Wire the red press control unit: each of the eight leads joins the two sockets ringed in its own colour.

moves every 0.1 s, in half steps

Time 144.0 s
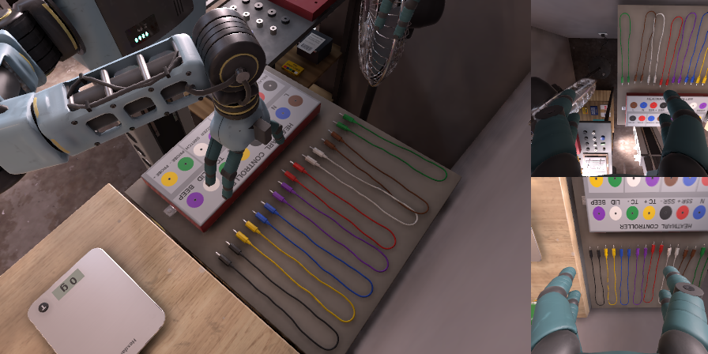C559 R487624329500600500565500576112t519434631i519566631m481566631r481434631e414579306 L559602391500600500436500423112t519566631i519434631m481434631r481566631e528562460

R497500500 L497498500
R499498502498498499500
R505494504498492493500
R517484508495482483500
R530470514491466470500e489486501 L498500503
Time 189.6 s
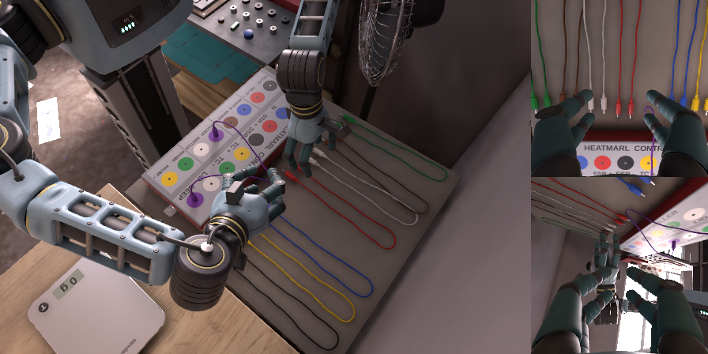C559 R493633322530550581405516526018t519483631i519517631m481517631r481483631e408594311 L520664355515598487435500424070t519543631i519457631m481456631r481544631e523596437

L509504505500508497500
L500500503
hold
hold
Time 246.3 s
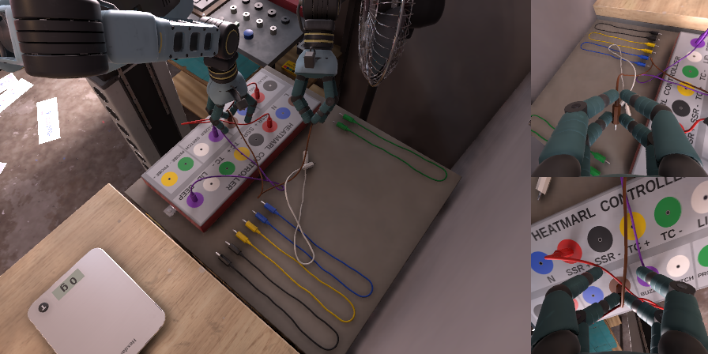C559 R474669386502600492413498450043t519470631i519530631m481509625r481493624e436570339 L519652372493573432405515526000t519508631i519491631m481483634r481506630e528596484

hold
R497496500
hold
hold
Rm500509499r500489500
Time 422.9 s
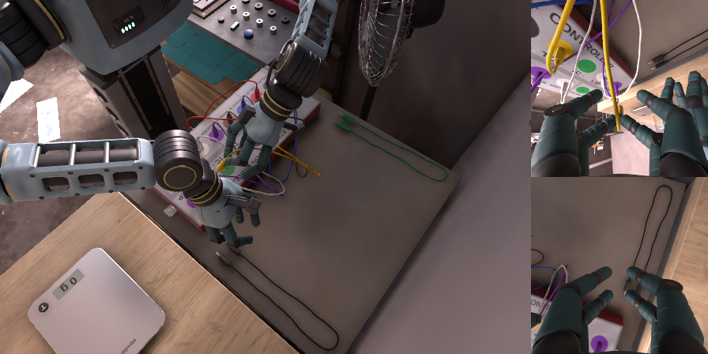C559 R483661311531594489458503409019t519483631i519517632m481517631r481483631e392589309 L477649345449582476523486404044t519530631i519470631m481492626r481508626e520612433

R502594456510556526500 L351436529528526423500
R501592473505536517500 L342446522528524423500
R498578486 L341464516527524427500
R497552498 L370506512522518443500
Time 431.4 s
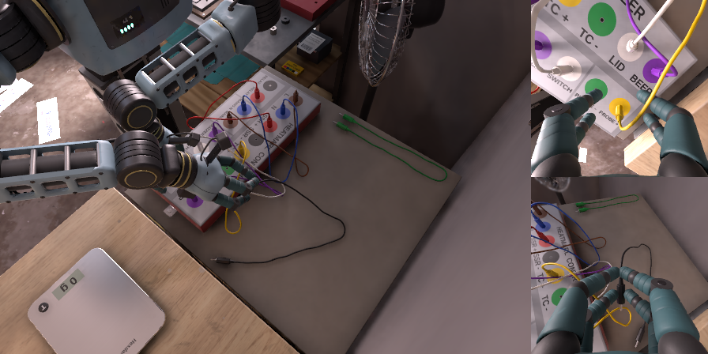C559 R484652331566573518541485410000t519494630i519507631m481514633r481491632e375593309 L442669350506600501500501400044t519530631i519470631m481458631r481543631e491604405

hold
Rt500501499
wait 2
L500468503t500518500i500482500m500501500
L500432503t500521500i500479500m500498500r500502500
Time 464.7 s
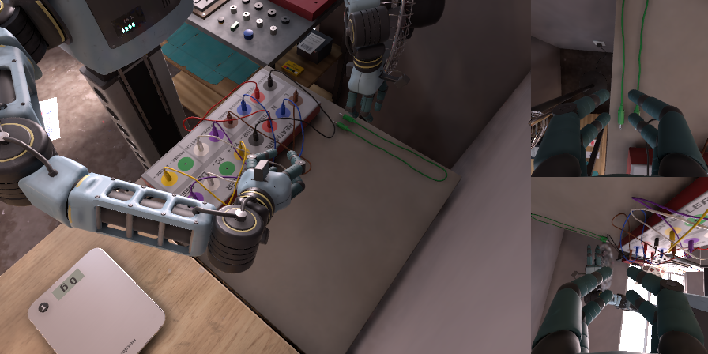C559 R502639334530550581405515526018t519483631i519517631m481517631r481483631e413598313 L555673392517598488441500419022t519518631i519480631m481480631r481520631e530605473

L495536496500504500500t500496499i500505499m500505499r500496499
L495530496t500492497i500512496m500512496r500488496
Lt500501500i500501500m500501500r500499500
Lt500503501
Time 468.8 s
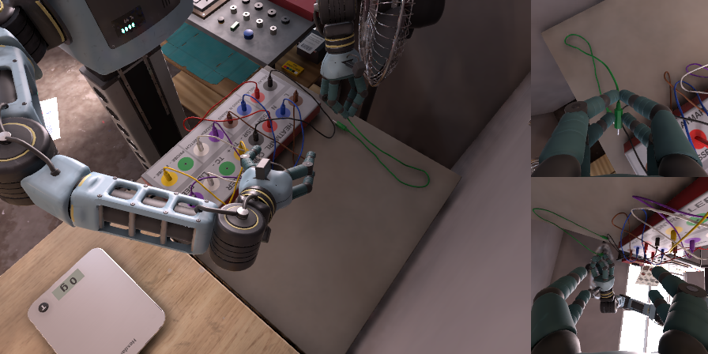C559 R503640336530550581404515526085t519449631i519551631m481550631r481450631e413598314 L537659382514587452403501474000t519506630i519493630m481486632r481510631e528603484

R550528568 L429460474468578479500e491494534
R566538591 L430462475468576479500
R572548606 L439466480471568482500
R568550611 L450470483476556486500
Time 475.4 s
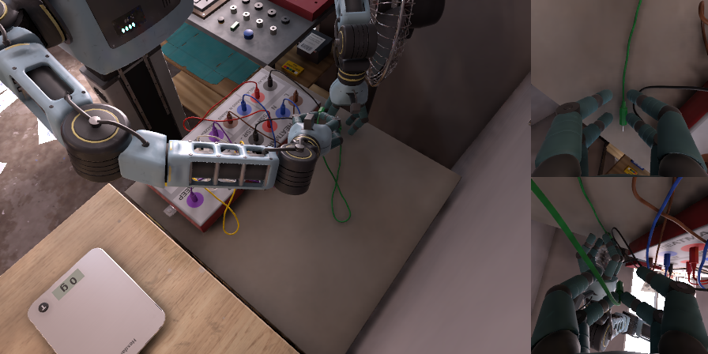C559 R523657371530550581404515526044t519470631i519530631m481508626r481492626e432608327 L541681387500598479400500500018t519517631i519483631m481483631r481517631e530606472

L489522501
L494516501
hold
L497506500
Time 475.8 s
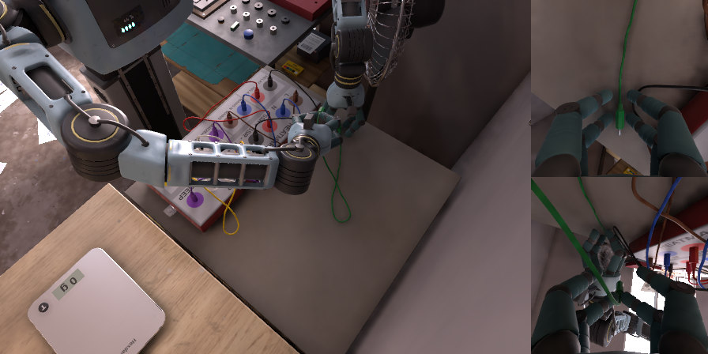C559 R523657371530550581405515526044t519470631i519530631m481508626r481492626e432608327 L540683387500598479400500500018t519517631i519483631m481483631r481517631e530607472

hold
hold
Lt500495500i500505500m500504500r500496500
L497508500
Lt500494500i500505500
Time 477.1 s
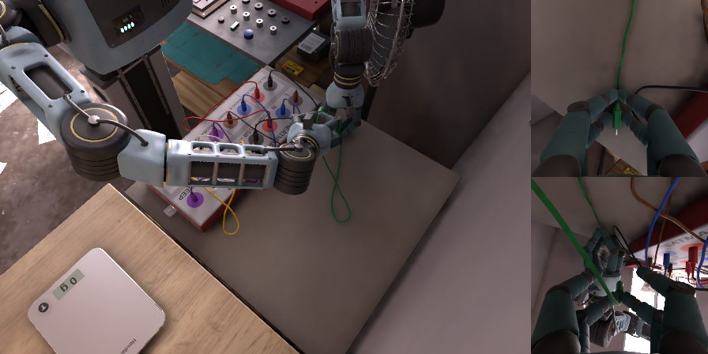C559 R522657371530550581405515526044t519470631i519530631m481508626r481492626e432609327 L540683387500598479400500500000t519504633i519492633m481482631r481510631e530607471

R433478485472484500500 Lr500494500
R395466478455474502500e438402446 L502500501e500504500
R366456472442468502500 L503490500t500493496i500511495m500506498r500495497e500496503
R350452470435464502500 L507476501t500489495i500517492m500512496r500489495e502488501
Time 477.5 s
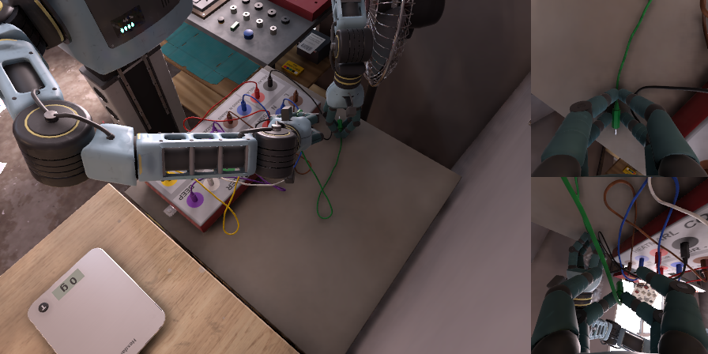C559 R511654368523563574403519514044t519470631i519530631m481508626r481492626e423595319 L540683387499598480400500500000t519505633i519493634m481482631r481508632e530607471

R342448471432460502500 L506456499t500485492i500522488m500517493r500485491
R336446474432460502500 L498430499491504498500i500523488m500517493r500484492
R337448477432460505500 L489412491483508496500
R341452478432460505500 L467402481467518494500
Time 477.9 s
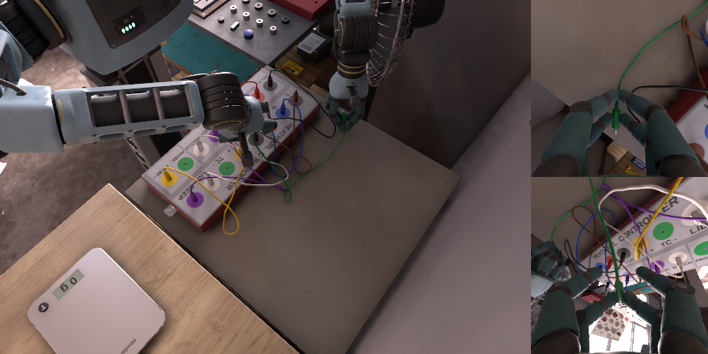C559 R482645362509589544403518483044t519470631i519530631m481508626r481492626e407575315 L540674386500597475400501502000t519504632i519493633m481484631r481507631e530604474

R347458477432462505500 L444402471451526494500t500489494i500517491m500511496r500490495
R353472479435462504500e417426523 L428410465439534492500t500494497i500510495m500505499r500496498
R363490482441466504500 L421420465437536493500
R392526488453472504500 L428434471444530493500t500494497i500510495
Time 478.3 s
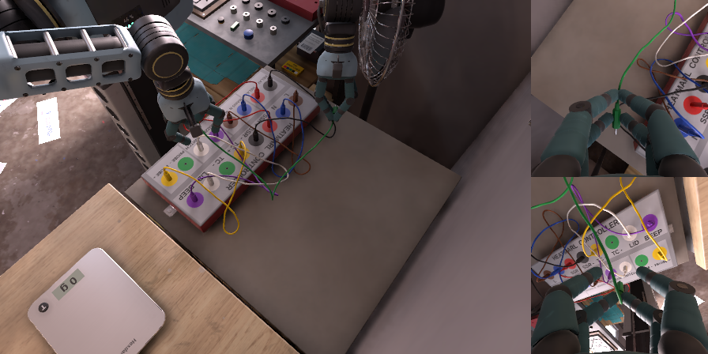C559 R458641358503599510409507458044t519470631i519530631m481508626r481492626e392562318 L530658380498585448402508518000t519504632i519493633m481484631r481508631e528602485

R423560490466482504500 L443450475455524495500t500494497m500505498r500495498
R458588495482490503500e527524488 L464470484471516498500t500495497i500509496
R480600497e543550475
R493594499e541566468
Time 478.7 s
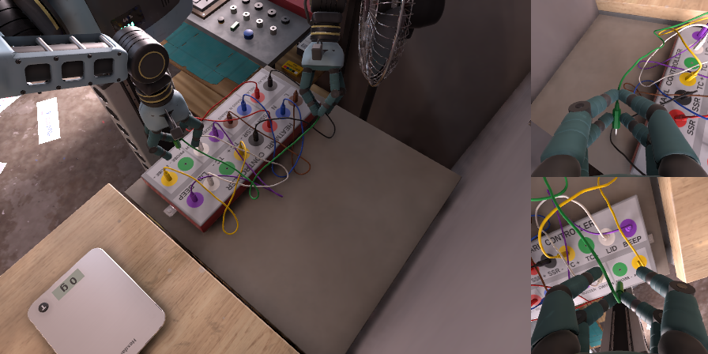C559 R448653356501600495413499451044t519470631i519530631m481508626r481492626e393564317 L523651377493573433405515526000t519505632i519493633m481484631r481508631e526603490

R496576502e532564472 Lt500495497i500508496
R496548502e519546482
Lt500496497
Lt500496498i500507496
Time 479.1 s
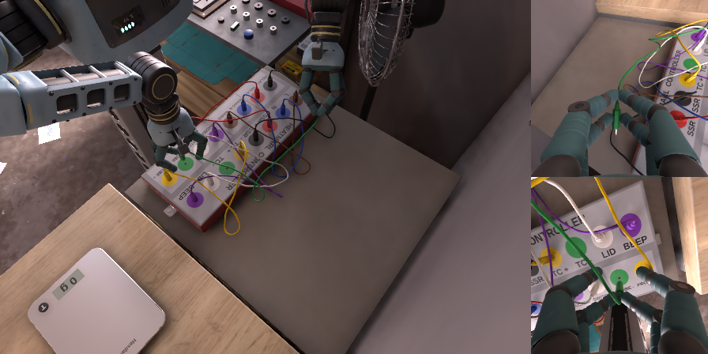C559 R448663356501600495413498451044t519470631i519530631m481508626r481492626e397572314 L523651377493573432405515526000t519505631i519493632m481484631r481508631e526603490

hold
Lt500496498
Li500506497
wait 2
R496504502500500497500 Lt500497498
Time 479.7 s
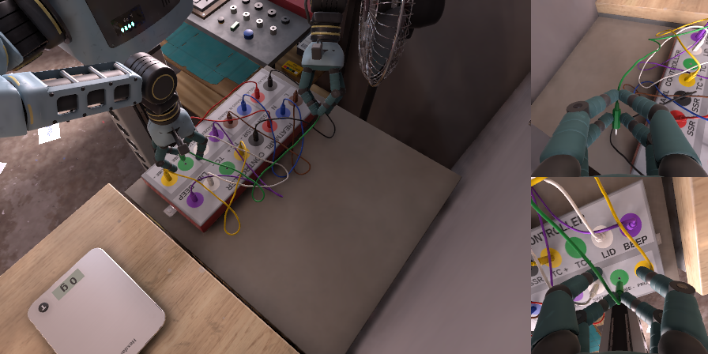C559 R448663356501600495413499451044t519470631i519530631m481508626r481492626e397572314 L523651377493573432405515526000t519505631i519493631m481484631r481508631e526603490

R497508500498500496500
R497512500 Li500506497
R497512500e502518494
R497512500e499524492 Lt500497499i500505498
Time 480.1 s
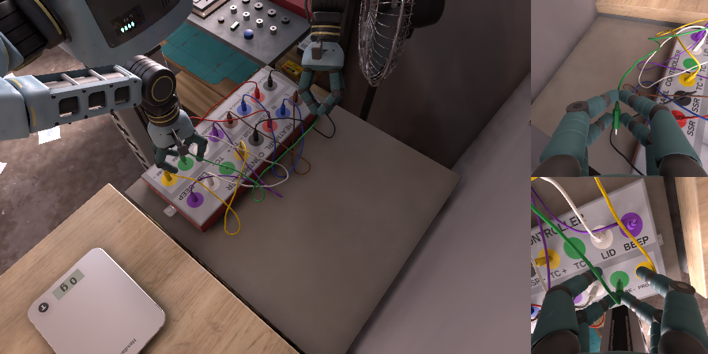C559 R448665356503600495413500451044t519470631i519530631m481508626r481492626e397573313 L523651377493573432405515526000t519505630i519493631m481484631r481508631e526603490

R497510500e498526490
Re499518494
hold
hold
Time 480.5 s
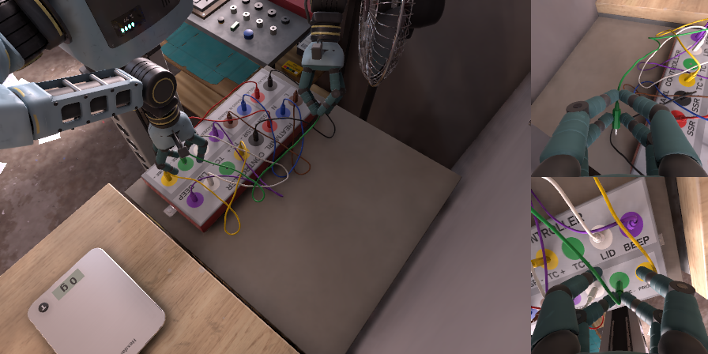C559 R448666356503600495413500451043t519470631i519530631m481508626r481492626e397576312 L523651377493573432405515526000t519506631i519493631m481484631r481508631e526603490

Lt500498498
Li500504497
Lt500498499i500504498
R499504502 Li500504498
R499510502
R499518502
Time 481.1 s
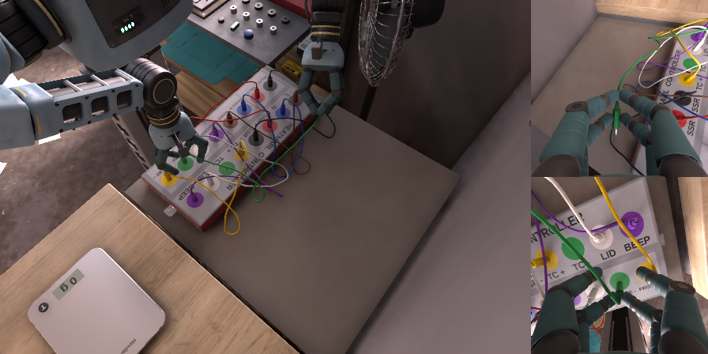C559 R448666356503600495413500451044t519470631i519530631m481508626r481492626e397576312 L523651377493573432405515526000t519506630i519493631m481484631r481508631e526603490

R497522500
R497524500
R497526500
R497522500
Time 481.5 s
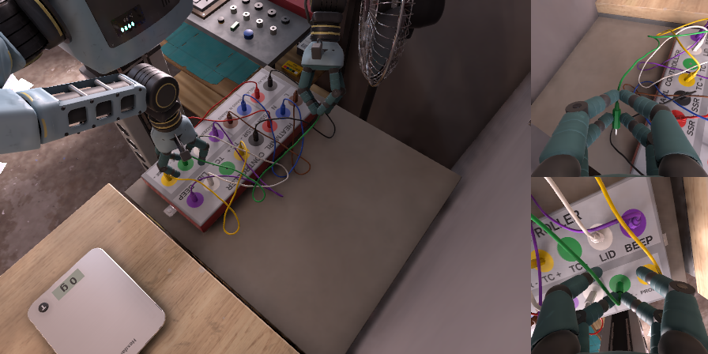C559 R448669356503600495413500451043t519470631i519530631m481508625r481492625e399578312 L523651377493573432405515526000t519506630i519493631m481484631r481508631e526603490

hold
hold
hold
R498508499 Lt500498499
R497502500 Li500503498
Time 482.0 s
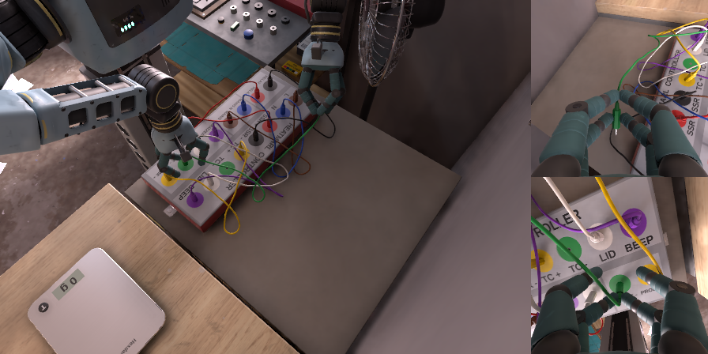C559 R448669356502600495413500451043t519470631i519530631m481509624r481492624e398578312 L523651377493573432405515526000t519506630i519493631m481484631r481508631e526603490

R497498500
R497496500
hold
R497498500 L497498500
hold
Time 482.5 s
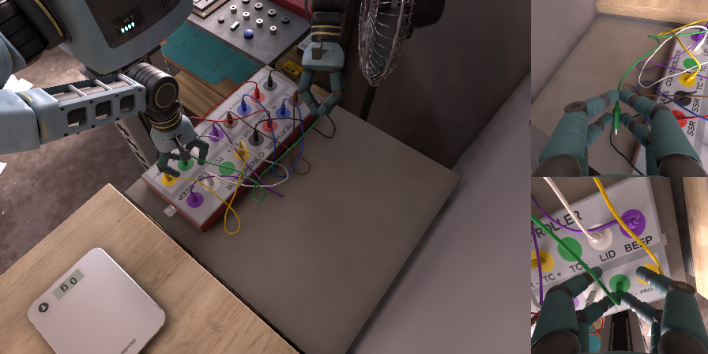C559 R448669356503600495413500451043t519470631i519530631m481508625r481492625e398578312 L523651377493573432405515526000t519506630i519493630m481484631r481508631e526603490

hold
Rm500511500r500489500
Rm500513501r500487501
Rm500518505r500482505
Rm500520504r500480504
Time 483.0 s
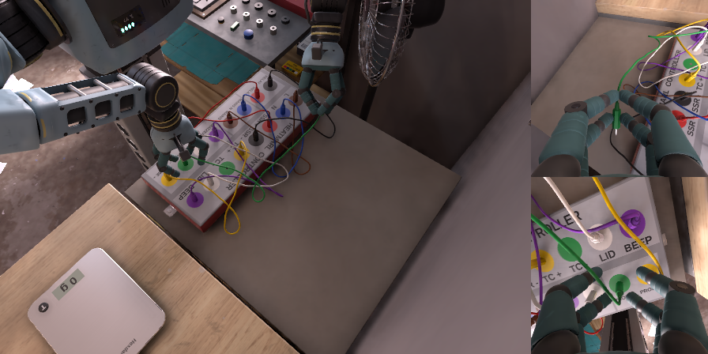C559 R448668356503600495413500451043t519470631i519530631m481519627r481481627e398578312 L523651377493573432405515526000t519506630i519493630m481484631r481508631e526603490

Rm500520503r500480503
Rm500521501r500479501
Rm500516501r500484501
Rm500511501r500489501
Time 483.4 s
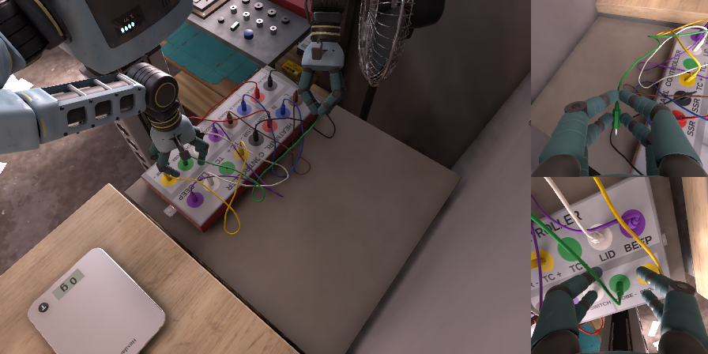C559 R448668356503600494413500451043t519470631i519530631m481542630r481458630e398578312 L523651377493573432405515526000t519506630i519493630m481484631r481508631e526603490

Rm500506501r500493501
hold
Rr500498500
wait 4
R500500500
hold
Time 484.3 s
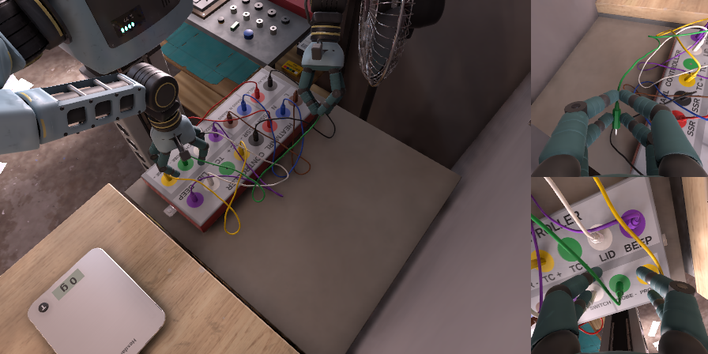C559 R448669356503600495413500451043t519470631i519530631m481549631r481452631e398578312 L523651377493573432405515526000t519506630i519493630m481484631r481508631e526603490

hold
hold
R497472500t500488500i500513500m500493500r500506500
R497442500t500479500i500526499m500502500r500498500
R499400502i500528498
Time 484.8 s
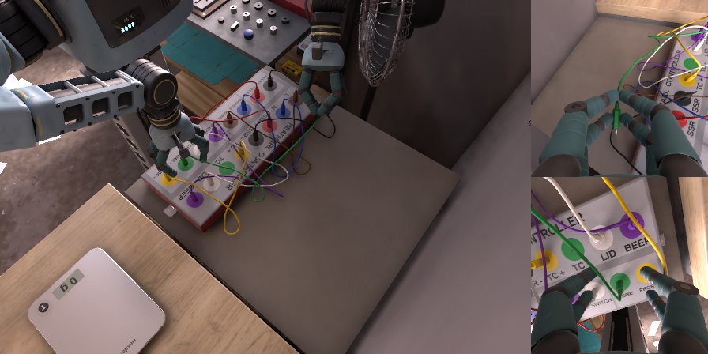C559 R448665356503600495413500451064t519460631i519540631m481546631r481454631e396576312 L523651377493573432405515526000t519506630i519493630m481484631r481508631e526603490

R502374501503500500500i500518498e450452514
R524372499513506500500i500509499
R553388494527514501500i500498501
R594430488546524501500i500495501
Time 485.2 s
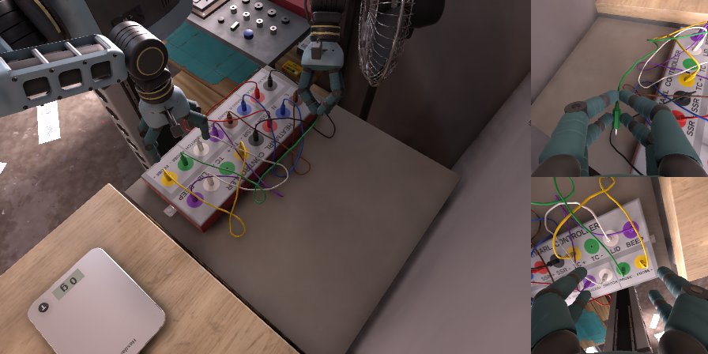C559 R450647356503600498412502452092t519450631i519557630m481550631r481450631e389570314 L523651377493573432405515526000t519506630i519493630m481484631r481508631e526603490

R624468486560532499500i500494501
R642500486568538498500
R648514485571540498500
R646520487571540498500
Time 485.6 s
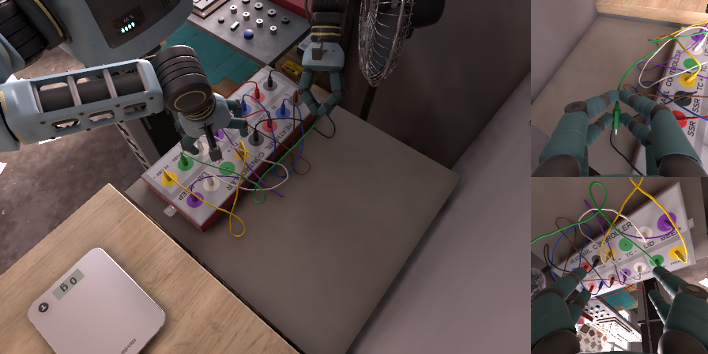C559 R473642355505594534404514474086t519449631i519551631m481550631r481450631e399578312 L523651376493573432405515526000t519506630i519493630m481484631r481508631e526603490

R647524489571540498500
R646526494572542496500
R648530501572542496500
R646534509569540497500
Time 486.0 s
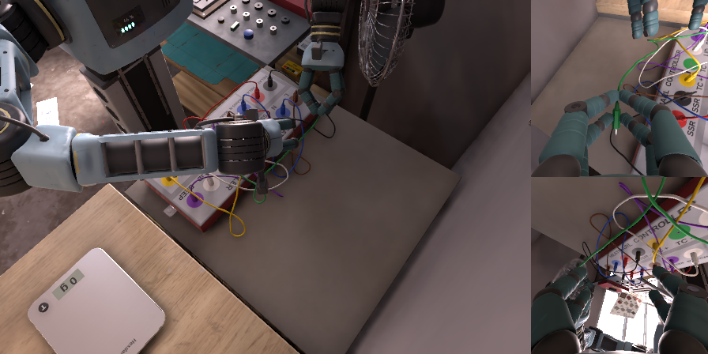C559 R498645354516573567402519503086t519449631i519551631m481550631r481450631e413593314 L523651377493573432405515526000t519506630i519493630m481484631r481508631e526603490

R638538523564538497500
R606542541545528498500
R568542552
R533530545
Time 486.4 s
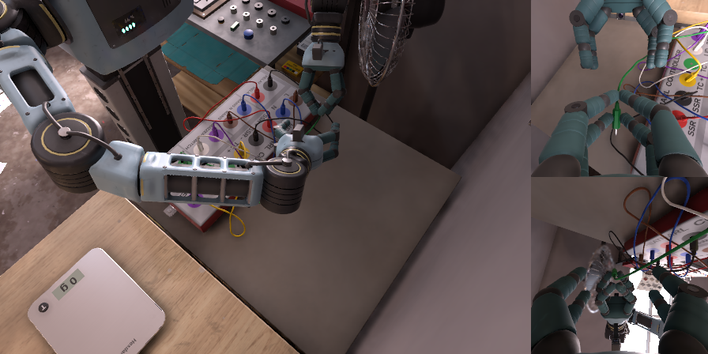C559 R518651360528551581404515524086t519449631i519551631m481550631r481450631e427607322 L523651377493573432405515526000t519506630i519493630m481484631r481508631e526603490

hold
R501506508501504498500
hold
hold
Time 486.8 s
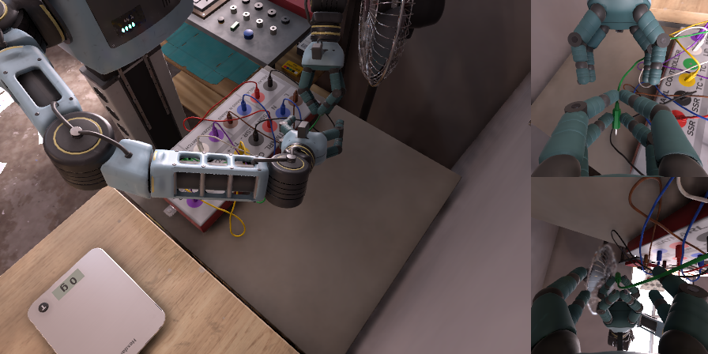C559 R520653363530550581405515526086t519449631i519551631m481550631r481450631e428608323 L523651377493573432405515526000t519506630i519493630m481484631r481508631e526603490

R497500500500500500500
hold
hold
hold
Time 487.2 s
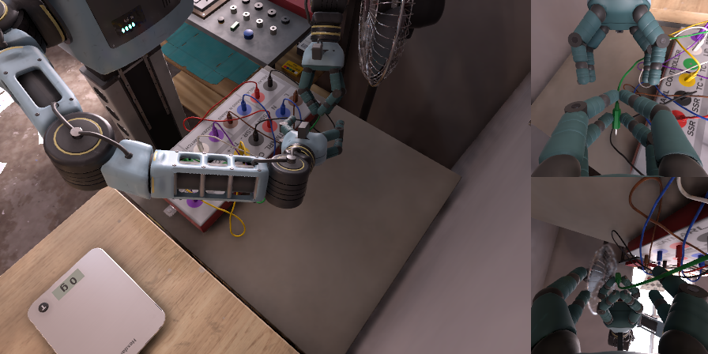C559 R520653363530550581405515526086t519449631i519551631m481550631r481450631e428609323 L523651377493573432405515526000t519506630i519493630m481484631r481508631e526603490

hold
hold
R494498501e504494501
hold
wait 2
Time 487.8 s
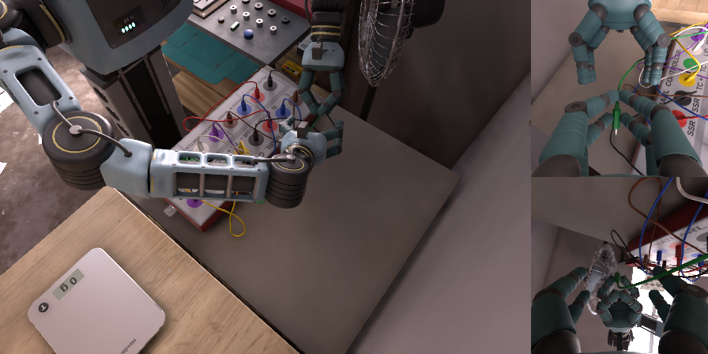C559 R519653363530550581405515526086t519449631i519551631m481550631r481450631e428608323 L523651377493573432405515526000t519506630i519493630m481484631r481508631e526603490

hold
R508510522t500506500i500494500m500494500r500506500
R517520542t500504501i500494501m500494501r500506501
R520524549t500517500i500475499m500475499r500526499
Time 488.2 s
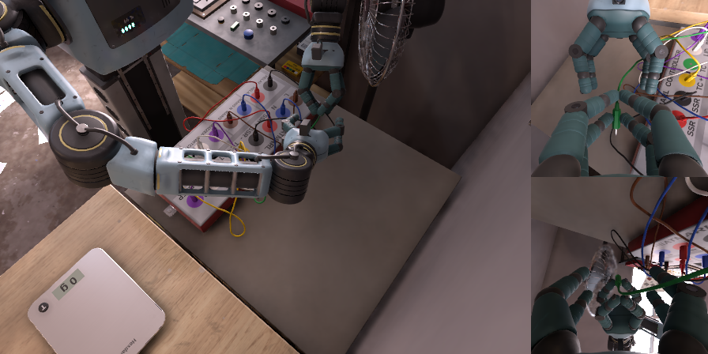C559 R521654366530550581405515526078t519453631i519547631m481547631r481453631e430608325 L523651377493573432405515526000t519506630i519493630m481484631r481508631e526603490

R516520541t500504500i500495500m500495500r500505500
R508512525t500503499i500497499m500497499r500502499
Rt500500499
Ri500501500r500498500
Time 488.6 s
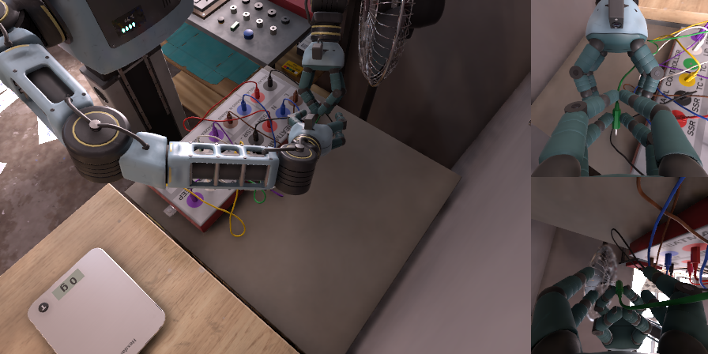C559 R523657371530550581405515526063t519460631i519539631m481538631r481461631e432610327 L523651377493573432405515526000t519506630i519493630m481484631r481508631e526603490

Rt500501500m500501500
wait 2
Rt500509500i500491500m500485500r500516500
Rr500514501
Ri500492500m500480497r500520497
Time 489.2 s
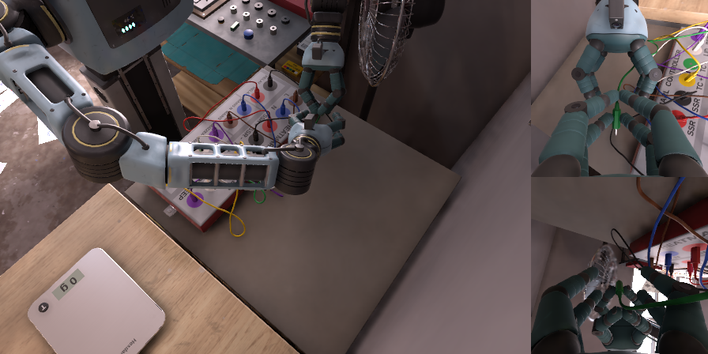C559 R523657371530550581405515526054t519465631i519536631m481533631r481467632e432610327 L523651377493573432405515526000t519506630i519493630m481484631r481508631e526603490

Rm500480495r500520495
Rm500481494r500520494
Rm500481492r500519492
Rm500482491r500518491
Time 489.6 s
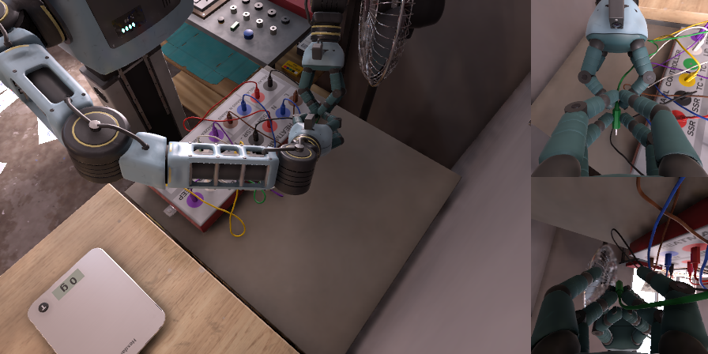C559 R523657371530550581405515526045t519470631i519530631m481510626r481490627e432610327 L523651377493573432405515526000t519506630i519493630m481484631r481508631e526603490

Rm500483490r500517490
Rm500483490r500517490
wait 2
L498488512t500501499i500502499r500496498
L500476523t500508500i500494500m500502499r500501499
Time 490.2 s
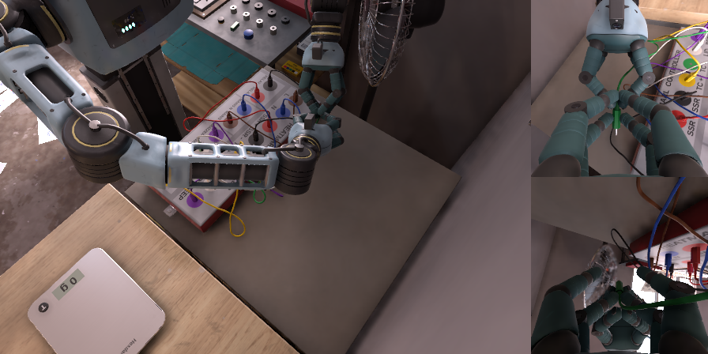C559 R523657371530550581405515526044t519470631i519530631m481508626r481492626e432610327 L523651377493573432405515526000t519506630i519492630m481484631r481508631e526603491

L503458538502494501500t500516501i500486501m500499500r500507500
R492496501497498500500 L508446547506486505500t500515501i500485501r500511501
R471486492484490500500 L515446548514466511500t500509501i500490501
R447474480469482501500 L522454543523446519500t500502500i500497500
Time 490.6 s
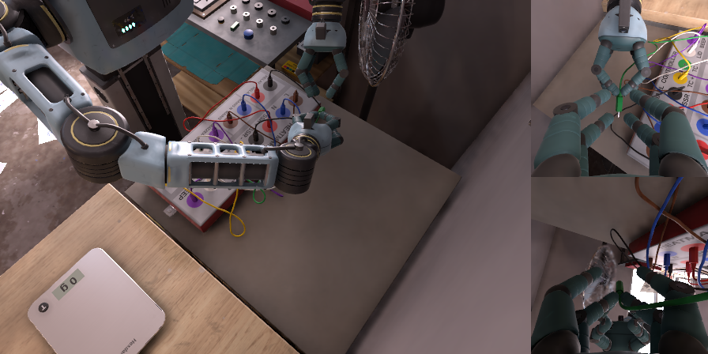C559 R522657371529552580404515524044t519470631i519530631m481508626r481492626e432609327 L525644384496575434403512519026t519522631i519479631m481484631r481515631e523600497

R418460468448470502500 L528464535530430524500t500499500i500501500
R397452459435464502500 L532470531533424526500t500498500
R384444456426458502500 L533474529533422526500t500498500i500502500e514476463
R379442457422456504500 L533476529533420526500t500498500i500502500e517476460
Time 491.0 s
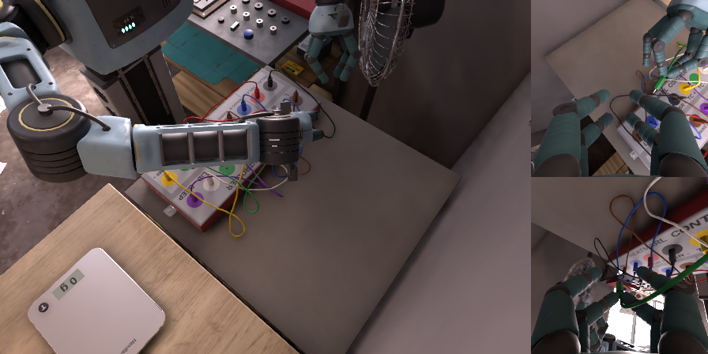C559 R510651366518572567402520505044t519470631i519530631m481508626r481492626e424593320 L530639389507584446401499486025t519520631i519480631m481483631r481517631e524597495

R376442460421454506500 L533478529533420526500e517474453
R376446462421454506500 L535480530533420526500t500499500e517476447
R378454464422454504500e446388516 L533480532533422526500t500499500i500501500
R381470466424456506500 L533480532534422527500
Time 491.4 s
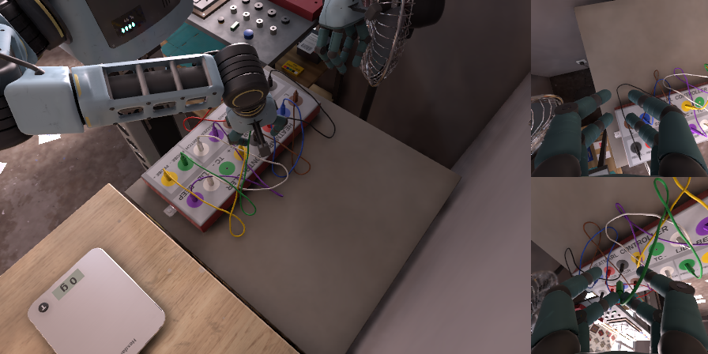C559 R490643358504595532405513473044t519470631i519530631m481508626r481492626e414573319 L536636395512594467418491443021t519519631i519481631m481483631r481517631e527593488

R399508473435464504500 L532480533534422527500i500501500
R424548480451472504500 L531482535533422526500t500499500i500501500
R455584489472484503500 L528482532530428524500
R478602495486492502500 L523486529526440518500
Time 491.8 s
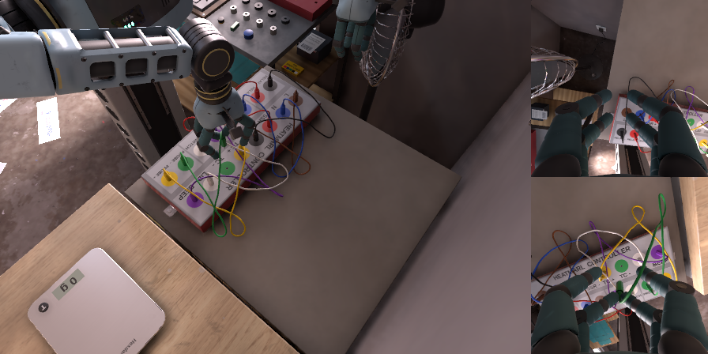C559 R474645353500600497412499452044t519470631i519530631m481508626r481492626e411565322 L541633401506599489452493412019t519518631i519482631m481483631r481517631e528590482

R490598500 L515490520518460512500
R494580501
R496550502
R496524502
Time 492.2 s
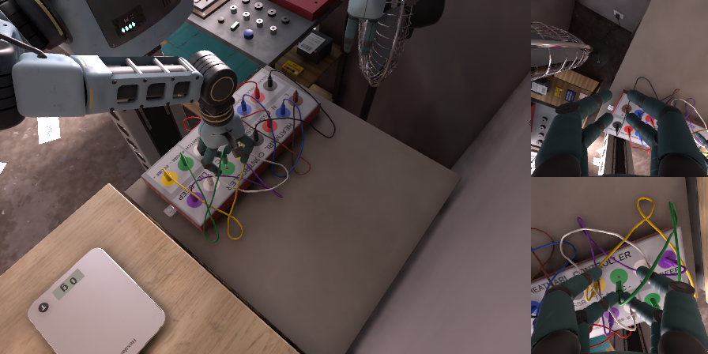C559 R473662352499600494413496451044t519470631i519530631m481508626r481492626e415570321 L544632405500600500474500404019t519517631i519483631m481483631r481517631e529590479

hold
hold
hold
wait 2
R497504498504500498500 L497498500
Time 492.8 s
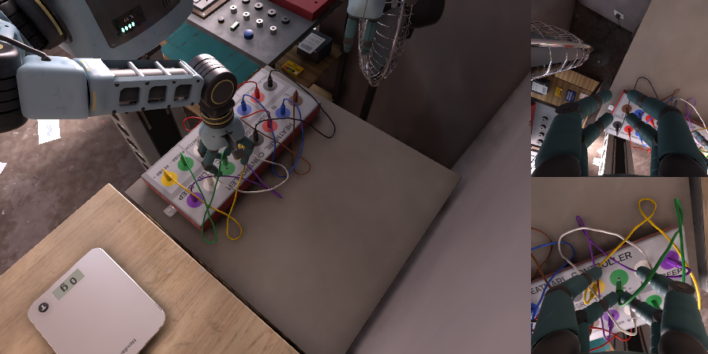C559 R473663353500600494413496451044t519470631i519530631m481508626r481492626e416570321 L544632405500600500474500404019t519517631i519483631m481483631r481517631e529590479

R497508498508500496500
R497512498
R497512498
R497510500
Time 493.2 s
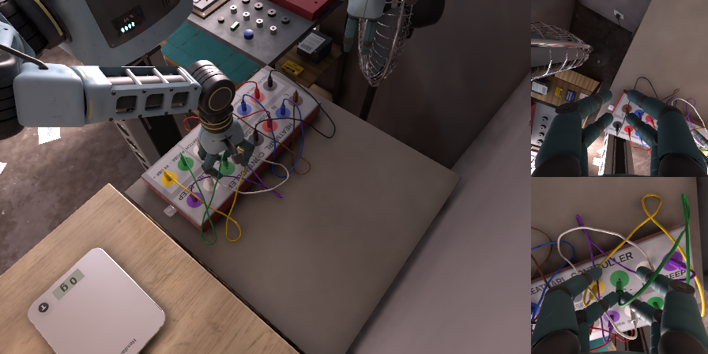C559 R473664352501600497413499451044t519470631i519530631m481508626r481492626e415572320 L544632404500600500474500404019t519517631i519483631m481483631r481517631e529590479

R497510500
Re505500504
hold
hold
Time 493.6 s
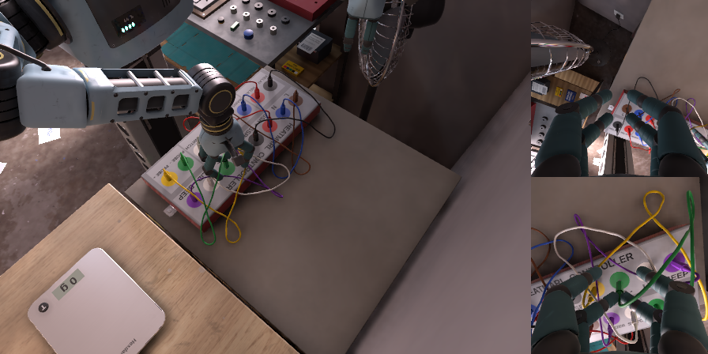C559 R473666352501600497413500451044t519470631i519530631m481508625r481492626e415572320 L544632405500600500474500404019t519517631i519483631m481483631r481517631e529590479

hold
hold
R497508500
R497514500
R497520500
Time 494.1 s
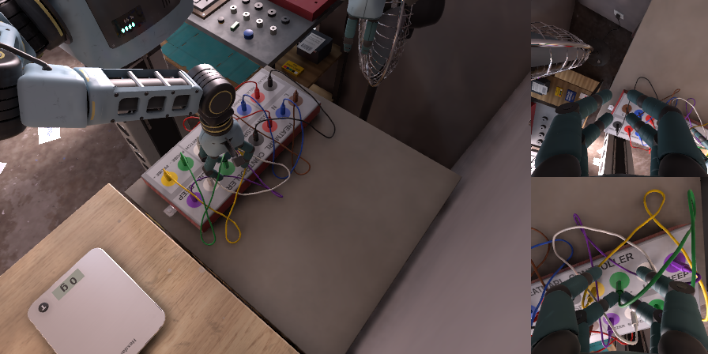C559 R473666352501600497413499451044t519470631i519530631m481508625r481492626e415572320 L544632405500600500474500404019t519517631i519483631m481483631r481517631e529590479

R497524500
R497524500
R497526500
R497522498
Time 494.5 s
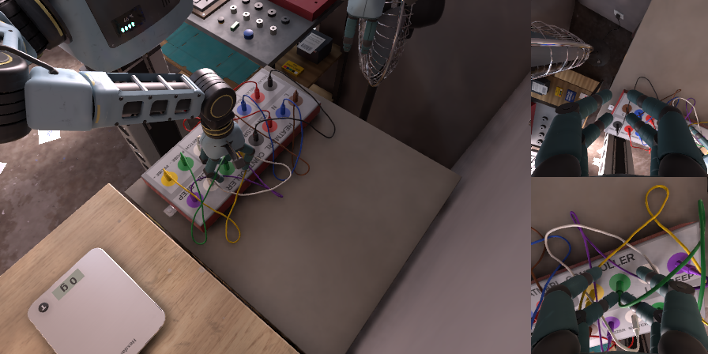C559 R473669353501600498413500451044t519470631i519530631m481508625r481492625e416574320 L544632405500600500474500404019t519517631i519483631m481483631r481517631e529590479

hold
hold
hold
hold
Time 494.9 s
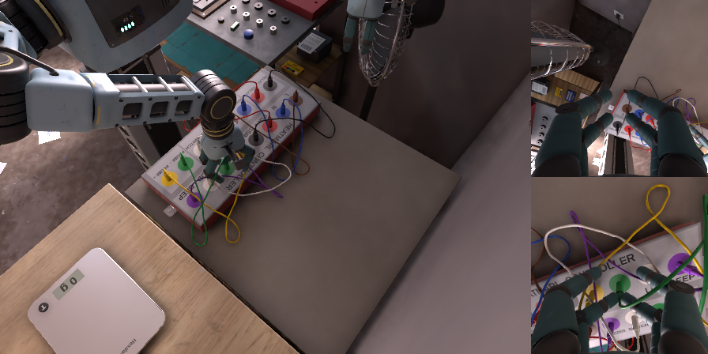C559 R473669352501600498413500451044t519470631i519530631m481508624r481492625e416574320 L544632405500600500474500404019t519517631i519483631m481483631r481517631e529590479

hold
hold
hold
hold
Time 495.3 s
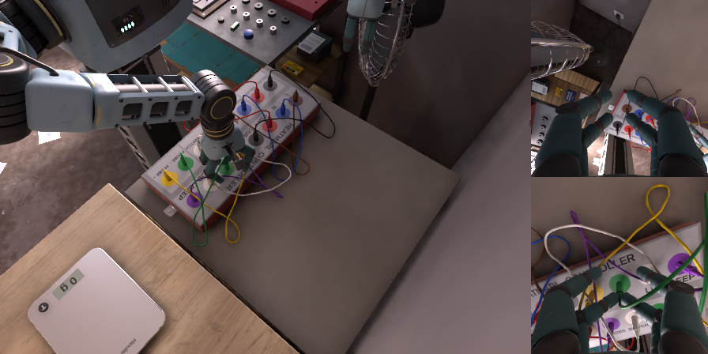C559 R473669352501600498413500451044t519470631i519530631m481508624r481492625e416574320 L544632405500600500474500404019t519517631i519483631m481483631r481517631e529590479

R498508499
R498502499
R498498499
R498496499
